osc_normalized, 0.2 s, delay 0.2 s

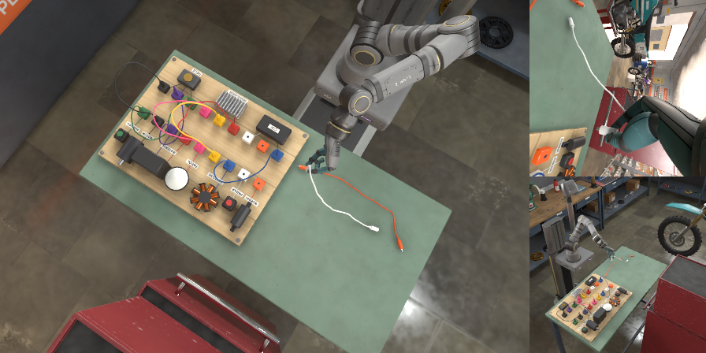R 500 45 214, 49 -49 -72, 71 71 1, 1, tips 13 30 104, 13 49 106, 6 38 53. Base. Camera 787 75 1159, -20 -12 -97, -53 85 0

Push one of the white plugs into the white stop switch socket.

[0.071, -0.275, -0.069, 0.000, 0.000, 0.000, 1.00, 0.000, -0.013, 0.006, 0.000, 0.013, 0.012, 0.000, 0.000, 0.000, 0.000, 0.000, 0.000]
